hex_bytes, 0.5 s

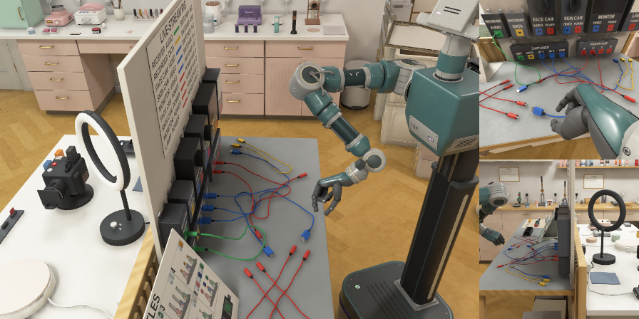R 230 904 981, -31 80 -52, -86 -1 51, 8, tips 15 30 124, 15 63 125, 6 44 74, -10 40 65, -21 39 59. Base. Camera 972, -2 58 81, 100 3 0

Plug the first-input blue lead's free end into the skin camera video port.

8E283D9777977F9892E2B7EC79E81B7ED86381B7FE7FF8128018028147FF800814800800800
